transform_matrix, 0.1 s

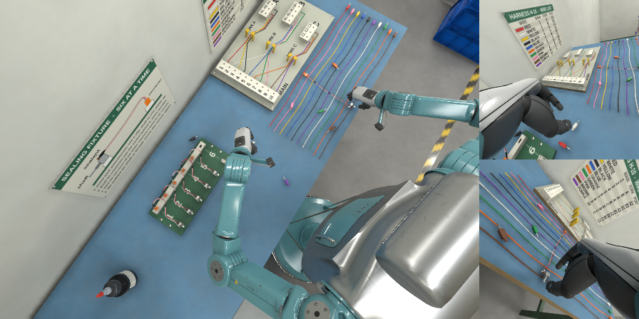R 366 -404 47, 2 -17 -99, 100 10 1, 18, tips 15 24 124, 15 70 125, 6 44 74. L 501 20 158, -16 -31 -94, -89 46 -1, 13, tips 15 -27 124, 16 -67 125, 6 -44 74. Base. Camera 341 228 1139, 15 -14 -98, -68 -73 0
right matrix: -0.094 0.995 0.023 0.366 0.981 0.096 -0.171 -0.404 -0.172 0.007 -0.985 0.047; gripper: 0.018; thumb: 0.015 0.024 0.124; index: 0.015 0.070 0.125; middle: 0.006 0.044 0.074
left matrix: -0.432 -0.888 -0.156 0.501 -0.832 0.459 -0.313 0.020 0.349 -0.006 -0.937 0.158; gripper: 0.013; thumb: 0.015 -0.027 0.124; index: 0.016 -0.067 0.125; middle: 0.006 -0.044 0.074
base: 0.000 0.000 0.000

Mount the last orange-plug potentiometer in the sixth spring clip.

right matrix: -0.101 0.995 0.018 0.364 0.977 0.102 -0.190 -0.408 -0.190 -0.002 -0.982 0.044; gripper: 0.019; thumb: 0.015 0.023 0.124
left matrix: -0.433 -0.887 -0.159 0.500 -0.832 0.461 -0.307 0.020 0.346 -0.001 -0.938 0.158; gripper: 0.014; index: 0.015 -0.067 0.125
